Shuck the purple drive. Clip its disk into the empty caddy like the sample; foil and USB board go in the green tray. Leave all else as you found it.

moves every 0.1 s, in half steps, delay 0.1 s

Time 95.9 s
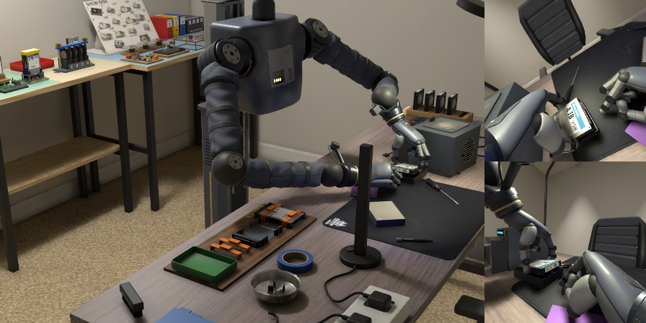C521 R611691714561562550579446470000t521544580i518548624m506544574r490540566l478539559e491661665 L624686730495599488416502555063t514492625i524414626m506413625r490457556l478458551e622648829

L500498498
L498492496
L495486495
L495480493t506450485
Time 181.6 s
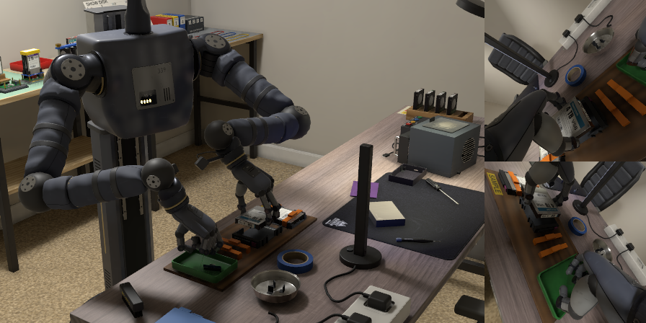C521 R474688596486599501599514496011t517530608i517568608m506544572r490540564l478540557e381655612 L509680633507599512417499556063t516491625i524414625m507414625r490457556l478458551e535642704

Ri499500500m500500501
Ri500498501m500500501l500500501
hold
Ri500497500
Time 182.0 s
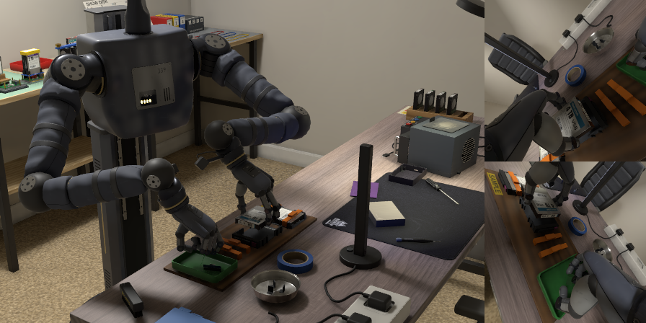C521 R474688596486599501599514496012t518529607i517570608m506544574r490540566l478539559e381655612 L509680633507599512417499556063t516491625i524414625m507414625r490457556l478458551e535642704

hold
Ri500498500
Ri500498500
hold
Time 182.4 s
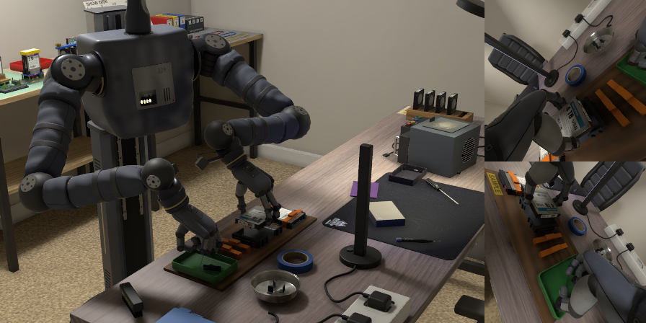C521 R474688596486599501599514496011t518529607i517567608m506544574r490540566l478539559e382655612 L509680633507599512417499556063t516491625i524414625m507414625r490457556l478458551e535642704

hold
Ri500499500
R498496500
R488484501
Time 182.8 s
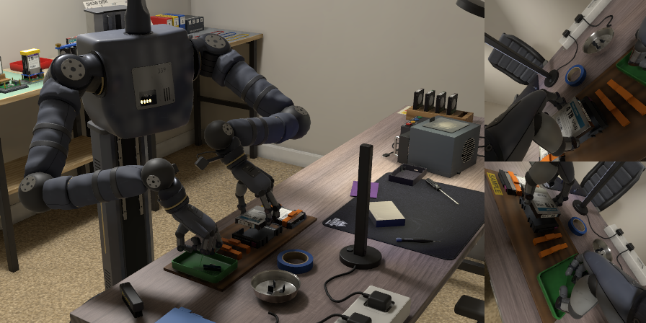C521 R474688596486599501599514496010t517529607i517566608m506544574r490540566l478539559e382655612 L509680633507599512417499556063t516491625i524414625m507414625r490457556l478458551e535642704

R478472503
R464476504
R457484507
R470492506
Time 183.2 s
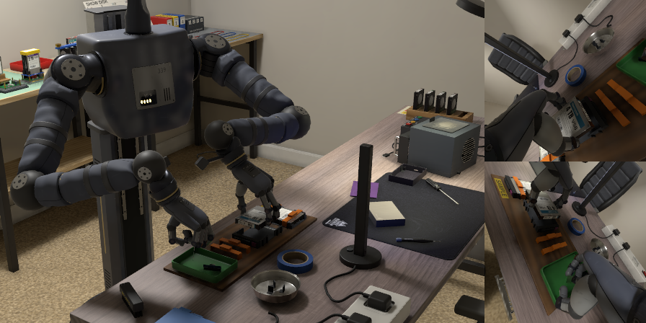C521 R468683597486599501599514496010t517529607i517566608m506544574r490540566l478539559e377653611 L509680633507599512417499556063t516491625i524414625m507414625r490457556l478458551e535642704

R490498501
hold
hold
Ri500500499
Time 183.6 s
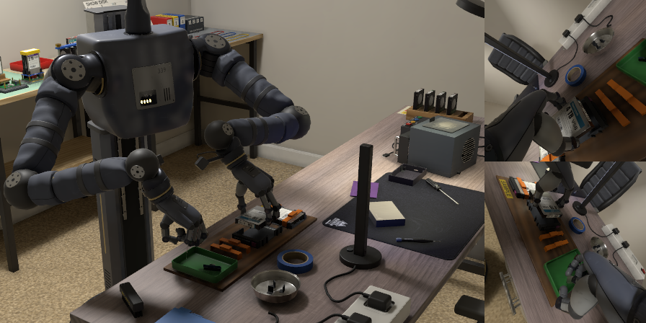C521 R465683597486599501599514496010t517529607i517566608m506544574r490540566l478539559e373653611 L509680633507599512417499556063t516491625i524414625m507414625r490457556l478458551e535642704

Ri500501500 L498498500t504441477
Rt500497504i499505506
Rt500487513i497516515
Rt502471517i498530516
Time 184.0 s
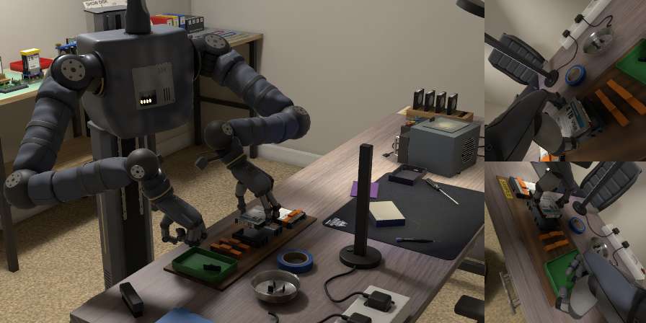C521 R465683597486599501599514496014t517527610i517570612m506544574r490540566l478539559e374653611 L509680633507599512417499556063t515491624i524414625m507413625r490457556l478458551e535642704

Rt499466511i499532508
Rt499474503
Rt497487499
Rt498495499i501503499
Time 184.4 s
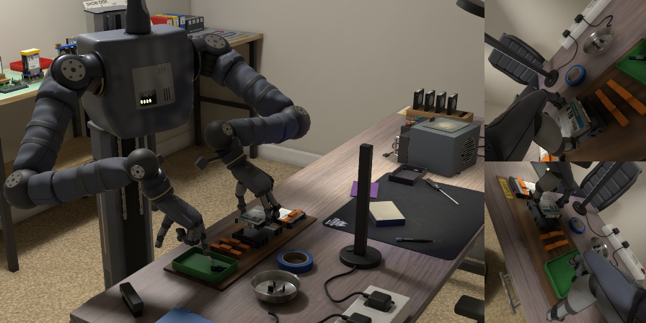C521 R465683597486599501599514496068t517491624i515604624m506544574r490540566l478539559e374653611 L509680633507599512417499556063t515491624i524414625m507413625r490457556l478458551e535642704

hold
hold
hold
hold
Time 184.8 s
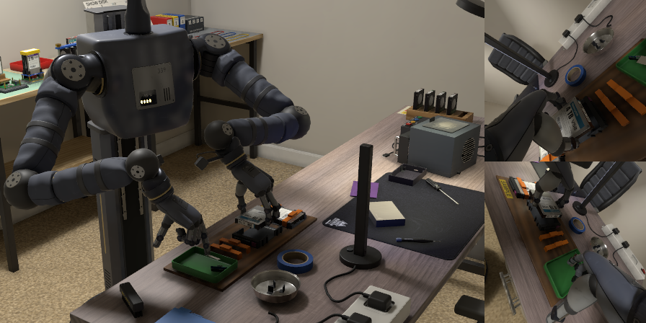C521 R465683597486599501599514496072t515488623i516606623m506544574r490540566l478539559e374653611 L509680633507599512417499556063t515491624i524414625m507413625r490457556l478458551e535642704

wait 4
Ri500498500
Ri500497501
Ri500497501
Ri499496501 Lt507441477
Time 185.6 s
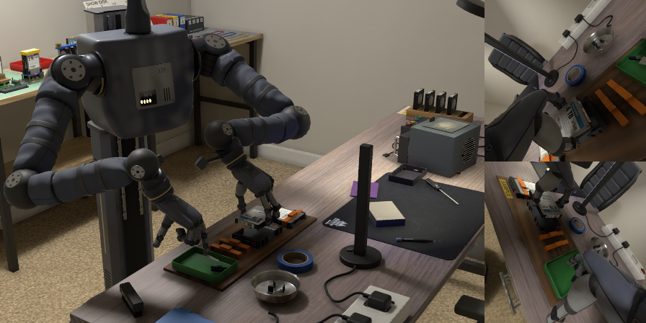C521 R465683597486599501599514496071t515488623i516604624m506544574r490540566l478539559e374653611 L509680633507599512417499556063t515491624i524414625m507413625r490457556l478458551e535642704

Ri499496501
Ri500496501
Ri500497501
Ri500497501
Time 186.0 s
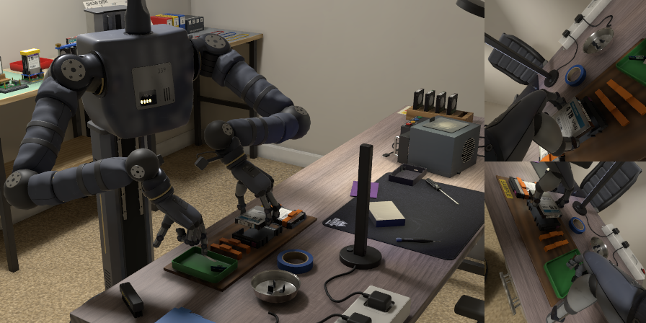C521 R465683597486599501599514496069t515488623i515599625m506544574r490540566l478539559e374653611 L509680633507599512417499556063t516491625i524414625m507414625r490457556l478458551e535642704

hold
hold
hold
hold
Ri501500500
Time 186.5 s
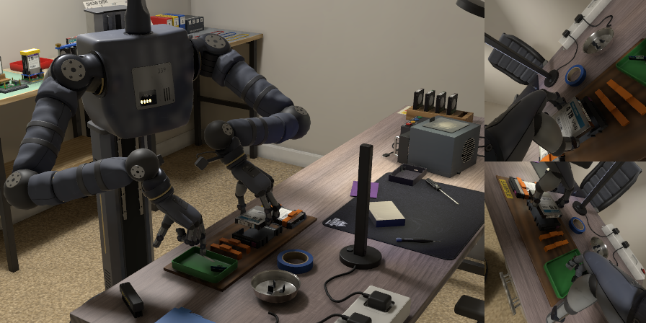C521 R465683597486599501599514496067t515488623i515597626m506544574r490540566l478539559e374653611 L509680633507599512417499556063t516491625i524414625m507414625r490457556l478458551e535642704

hold
Ri501501500
hold
hold
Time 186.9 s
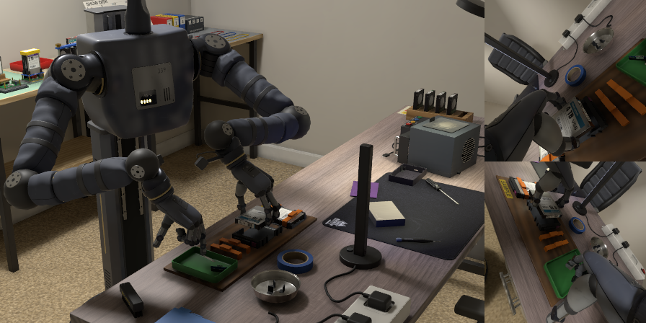C521 R465683597486599501599514496068t515488623i516598626m506544574r490540566l478539559e374653611 L509680633507599512417499556063t516491625i524414625m507414625r490457556l478458551e535642704

Lt504441478m499531492
Ri499501499
hold
hold
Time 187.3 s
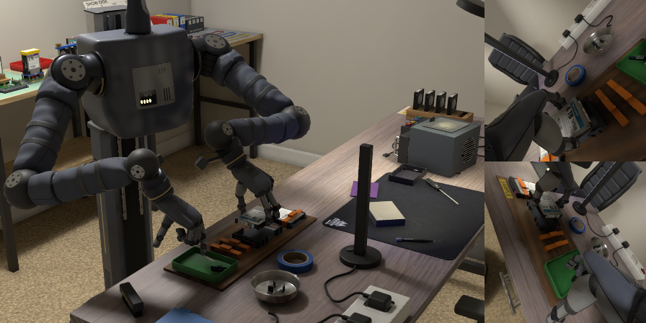C521 R465683597486599501599514496068t515488623i516598626m506544574r490540566l478539559e374653611 L509680633507599512417499556063t515491625i524414625m508413625r490457556l478458551e535642704

hold
hold
Ri500499501
Ri500498501
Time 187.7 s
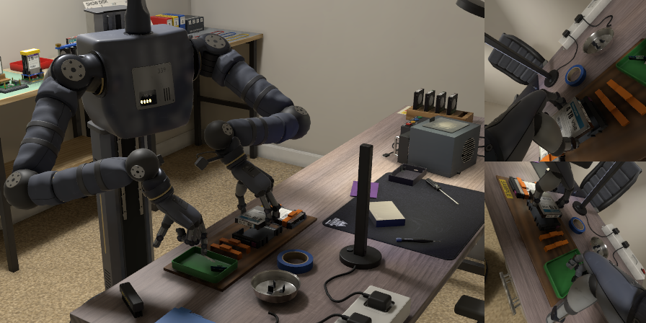C521 R465683597486599501599514496068t515488623i515599625m506544574r490540566l478539559e374653611 L509680633507599512417499556063t515491625i524414625m508413625r490457556l478458551e535642704

Ri500497501
hold
hold
hold
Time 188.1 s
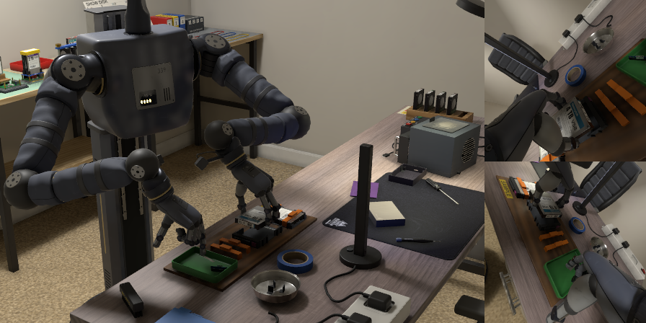C521 R465683597486599501599514496067t515488623i515596626m506544574r490540566l478539559e374653611 L509680633507599512417499556063t515491625i524414625m508413625r490457556l478458551e535642704

Ri500501500 Lt507441477m498531491
hold
Ri500501499
Ri501501499
Ri501502499
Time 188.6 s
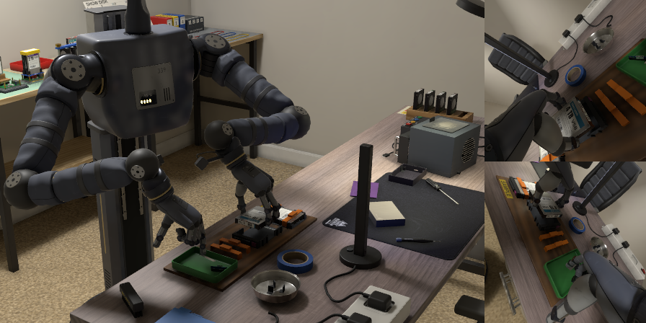C521 R465683597486599501599514496067t515488623i515597626m506544574r490540566l478539559e374653611 L509680633507599512417499556063t516491625i523414625m507414625r490457556l478458551e535642704

Ri500502500
hold
Ri500499500
Ri500498500
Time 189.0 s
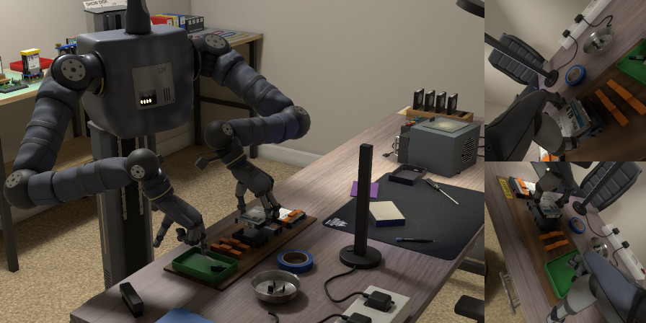C521 R465683597486599501599514496069t515488623i516599625m506544574r490540566l478539559e374653611 L509680633507599512417499556063t516491625i523414625m507414625r490457556l478458551e535642704

hold
hold
Ri500499500
Ri500499501 Lt504441477
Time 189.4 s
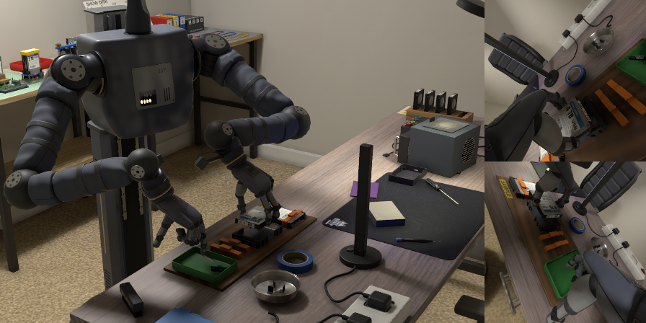C521 R465683597486599501599514496068t515488623i516597625m506544574r490540566l478539559e374653611 L509680633507599512417499556063t516491625i523414625m507414625r490457556l478458551e535642704

Ri500498501
hold
hold
hold
